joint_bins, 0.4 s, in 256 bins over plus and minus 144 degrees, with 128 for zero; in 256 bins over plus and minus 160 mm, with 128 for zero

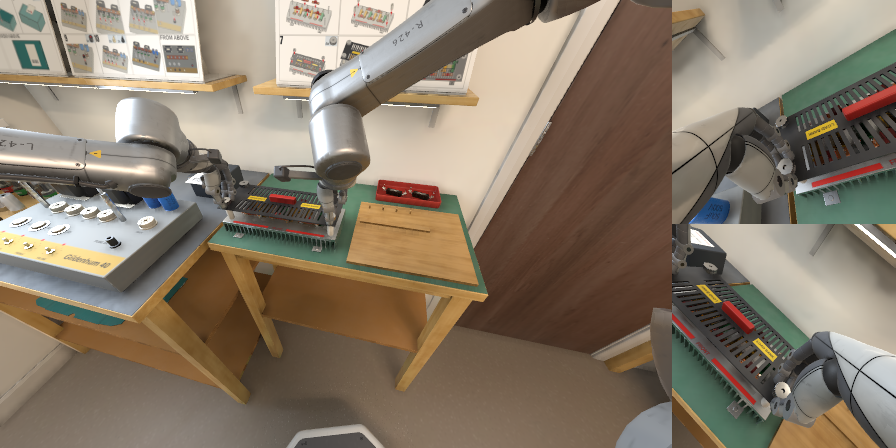R joints 133 42 -117 111 -93 54 -81, 546 -24 96, -1 1 -100, 100 -8 -1, 18, tips 16 35 134, 26 68 135, 6 70 135, -11 44 63. L joints 109 76 -108 126 65 -55 80, 631 236 95, -1 1 -100, -100 6 1, 17, tips 16 -34 134, 26 -67 135, 6 -69 135, -11 -44 62. Torso joints 563. Base. Head -5 41. Camera 139 -5 421, 75 -6 -65, -8 -100 0

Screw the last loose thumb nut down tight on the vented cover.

128 117 125 115 147 146 153 7 128 129 128 128 127 127 128 128 128 128 129 127 128 129 130 120 158 141 74 7 128 128 128 128 128 128 128 128 128 128 126 126 128 128 128 128 128 128
